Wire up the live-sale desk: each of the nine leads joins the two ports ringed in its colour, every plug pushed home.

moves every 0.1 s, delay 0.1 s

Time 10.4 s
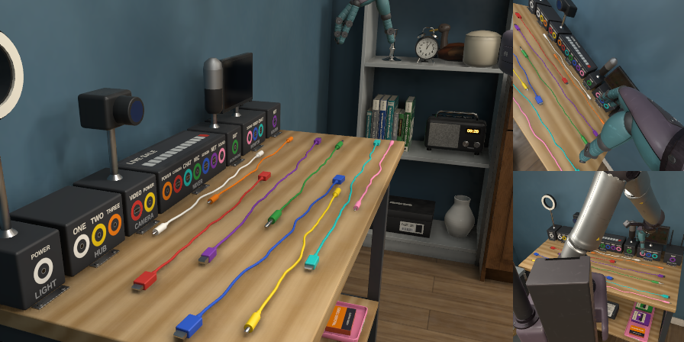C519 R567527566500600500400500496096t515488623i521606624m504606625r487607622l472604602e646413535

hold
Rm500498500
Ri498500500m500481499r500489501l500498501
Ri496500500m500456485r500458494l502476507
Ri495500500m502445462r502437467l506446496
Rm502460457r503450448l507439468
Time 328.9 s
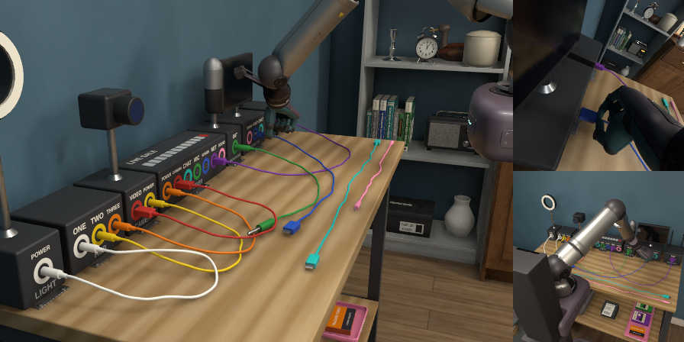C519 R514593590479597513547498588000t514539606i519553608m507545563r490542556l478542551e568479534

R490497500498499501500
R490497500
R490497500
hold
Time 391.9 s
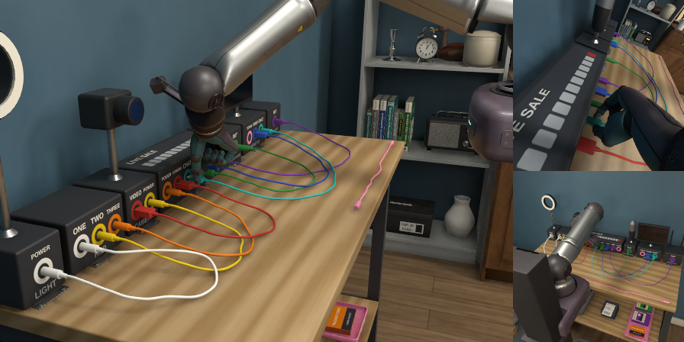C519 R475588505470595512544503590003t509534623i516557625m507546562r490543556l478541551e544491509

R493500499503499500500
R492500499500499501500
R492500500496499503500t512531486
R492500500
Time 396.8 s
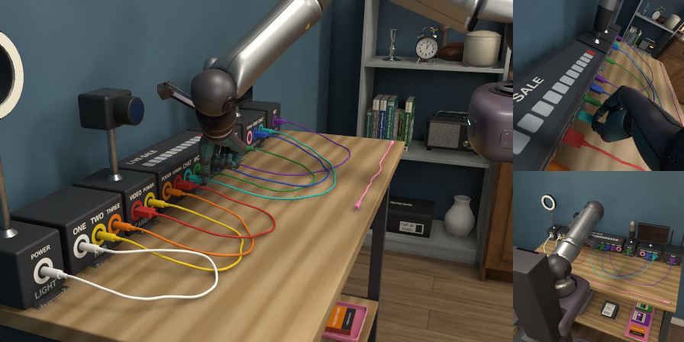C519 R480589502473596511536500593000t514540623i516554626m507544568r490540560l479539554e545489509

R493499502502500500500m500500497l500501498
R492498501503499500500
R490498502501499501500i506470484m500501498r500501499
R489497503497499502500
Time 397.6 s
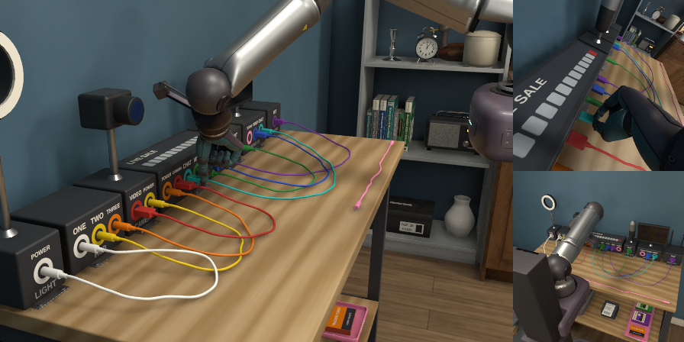C519 R478589503475596510537500593000t513541623i516555626m507545563r490542556l478541551e545490509

Rt505522490i506471486
Rt505523490i506469485r500501500
Rt505523489i506467484
Rt506524488i507467483
hold
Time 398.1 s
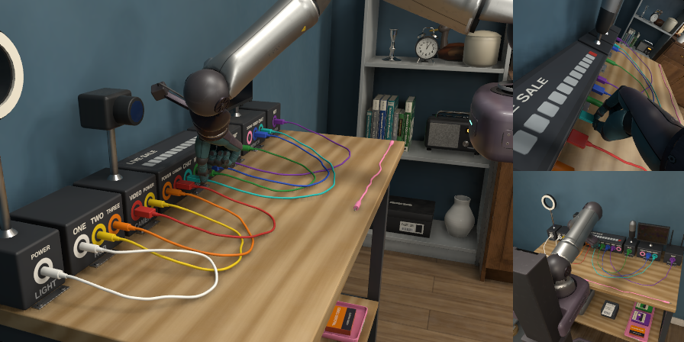C519 R478589502475596512537498593000t513542623i516556627m507545563r490543556l478542551e544491508

R493499502t504515493i504477489m500500502r500499502l500499501
R496499501t503498500i501496497m500499503r500496504l501499503
R499499501t502485502i499510499m500499509r500498508l501497506
R500498501t502483502i499511499m500499505r500499507l501498507
R501491501t502483502i499512500
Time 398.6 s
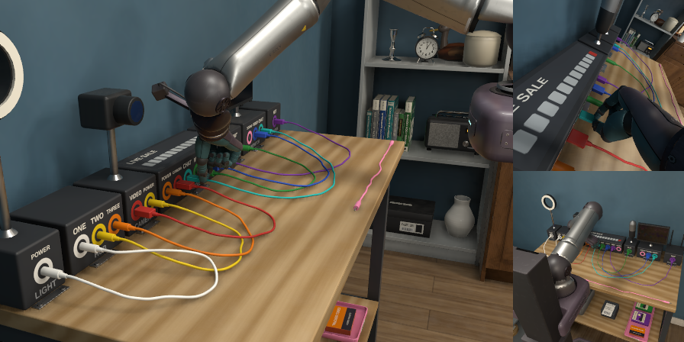C519 R478589502474596512536498593000t514539623i516558625m507544568r490540561l479540554e544490508

R505484500t500494500i499508499m500500502r500500502l500500502
R520476497i500502500r500500501l500500501
R536474497t500502500i500498500
R546477499m499500502
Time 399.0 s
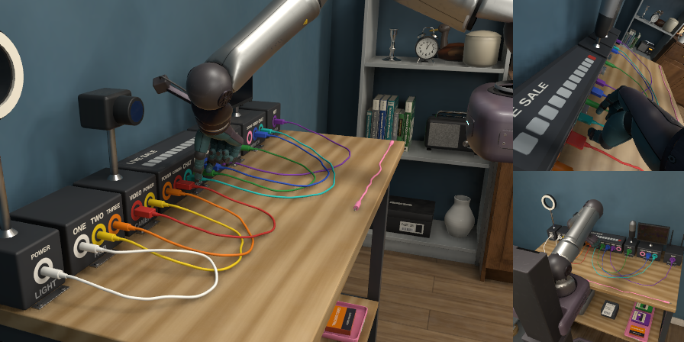C519 R479585502473596512536498593017t515525624i515570625m507544572r490540566l479539559e546486509

R548484502e522474517
R535491502m500500502
Rm500500501
hold
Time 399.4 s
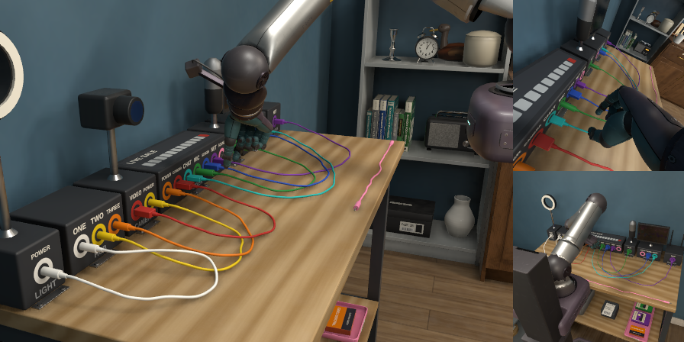C519 R494579502473596512536498593015t515526624i515568625m506543574r490540566l478539560e553477514

hold
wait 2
Rt500496501i500505502
Rt499485502i499518502
Rt500472501i500529500
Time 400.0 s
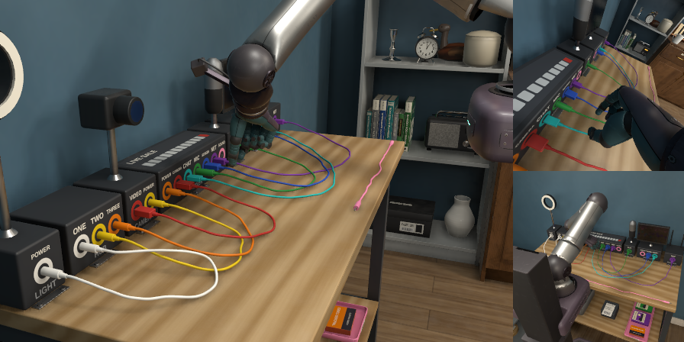C519 R495578502473596512536498593016t515525625i515569626m506543574r490540566l478539560e554476514

Rt500468498i500530497
Rt501477496i501520496
Rt500488497
hold
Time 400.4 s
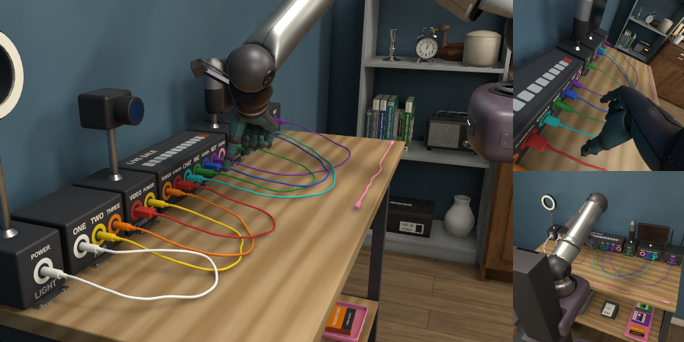C519 R495578502473596512536498593062t515496625i515601625m506544574r490540566l478539560e554476514

hold
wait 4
R503500500500499500500t500501500i500498501
R512501500500493500500t500511501i499482499
R522502499499486499500t500515501i500482498
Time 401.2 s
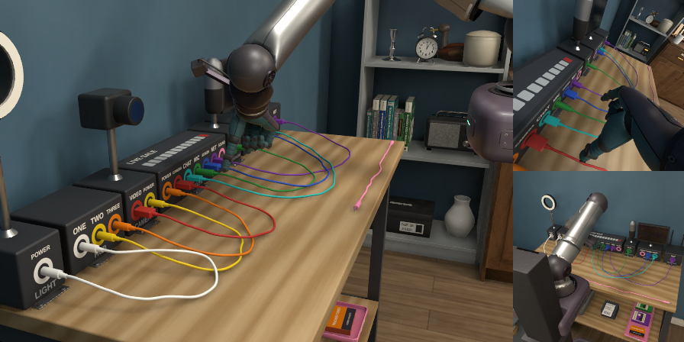C519 R495579502473596512535498594070t515489623i515604624m506544574r490540566l478539560e554476514

R532503498499479499500t500514498i500487494
R538504496499475498500t500511493i501488484
R541504496500473498500t501512484i501489486
R541504496500472498500t501510485i501490490
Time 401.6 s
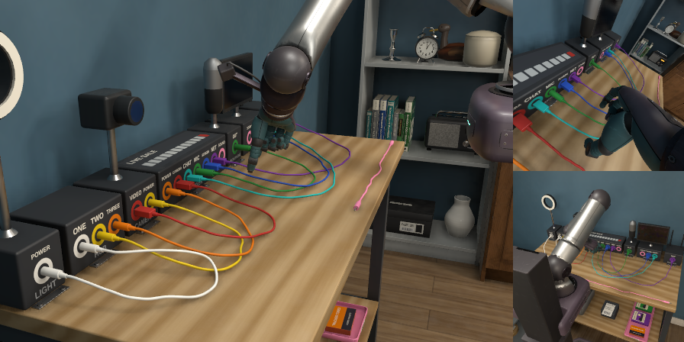C519 R505580501473596505512498599039t515508620i516580613m506544574r490540566l478539560e559471517

R541503496500472498500t501511490i501490498
R541503496499472498500t501511496i502489500e526484513
R542503495499472498500t501510499i501495500e526485514
R542502495500472498500e527487514
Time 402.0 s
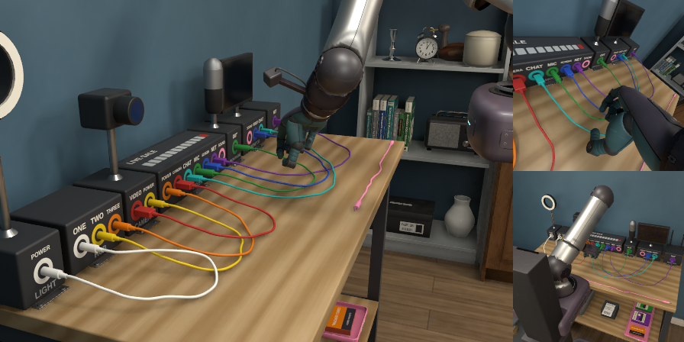C519 R519581499475597496480499598018t517522607i518567608m506544574r490540566l478539560e567464521

R541502495500471498500t499500499i500497498m500500499r500500499l500500499
R541503495501472498500t500498500i500497500m501500500r500500501l501500500
R541504495501472498500t500501500m500500501r500500501
R541505495501472498500t501503500m500500501l500500501
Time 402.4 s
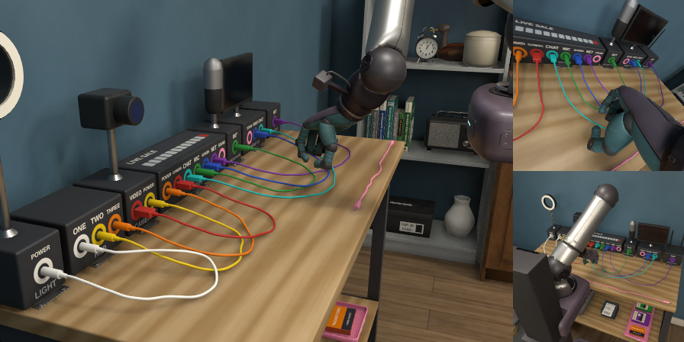C519 R532582497480597489449499586015t517524606i518565607m507543574r490540566l479539559e576460525

R540507495500472498500t501505500
R539509495500472498500t500505498i501494498m500500498r500500498l500500499e528507525
R538513494501472499500t500502500i499500500m500500499r500500499l501500500
R535517495501472499500i500501500m500500501
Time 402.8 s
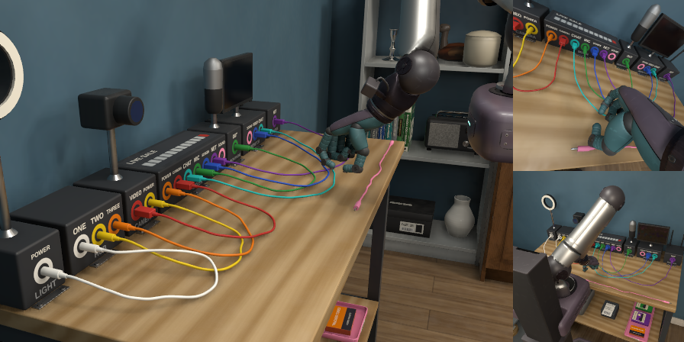C519 R546585496487598485424500565008t518530606i518562607m506543573r490540566l479539559e584460531

R527520495501475499500m500500501
R519520496501479499500
R510515498500486500500
R505508499
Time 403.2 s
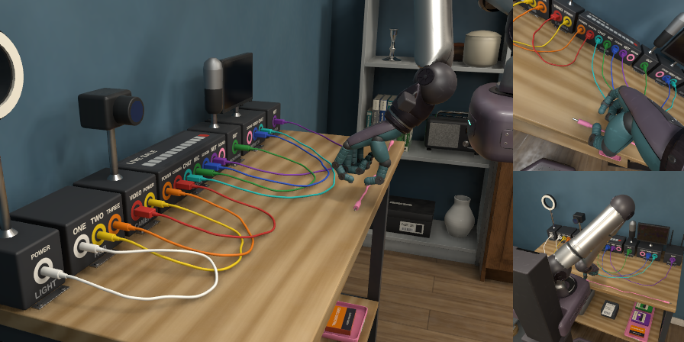C519 R555591494492598483409500542009t517530606i518564607m506543574r490540566l479539560e590466540

hold
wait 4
R500500500
R499500499
hold
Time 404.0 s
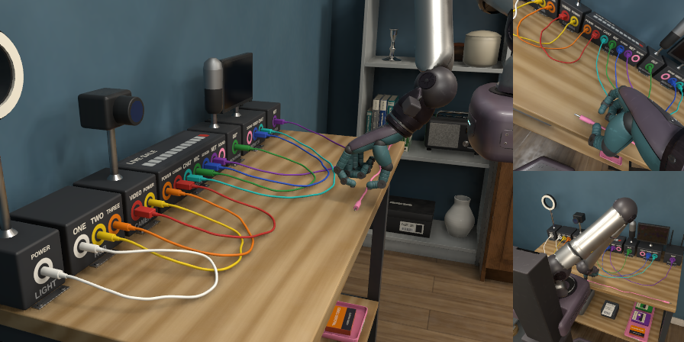C519 R555593494493598482408500538009t517530606i518564607m506543574r490540566l479539560e592469543

hold
hold
R500504496500499500500
R498509493
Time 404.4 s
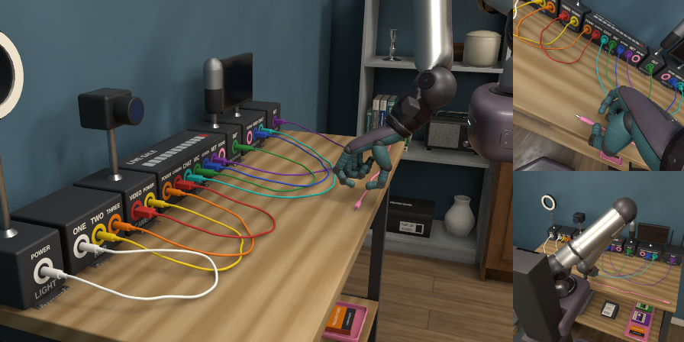C519 R555593494493598482408500538009t517530606i518564607m506543574r490540566l479539560e591469542

R497515491501498500500
R497517491501498500500
R499516493
R500514496
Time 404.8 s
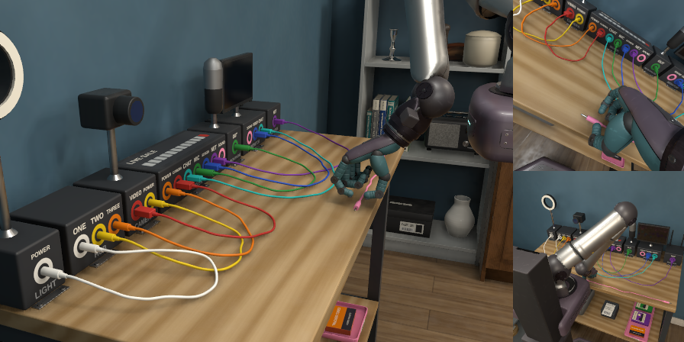C519 R554598491493598482407500536009t517530606i518564607m506543574r490540566l479539560e586475544

R500511498
R501509499
hold
hold
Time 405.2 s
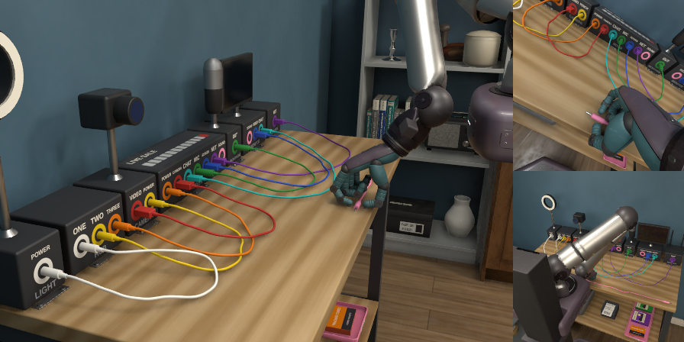C519 R554602491493598483407500536009t517530606i518564607m506543574r490540566l479539560e583481545

R501501500
hold
Rt500499501
hold
Rt500504501i500496501
hold
Ri500495500
Rt500503500i501495500
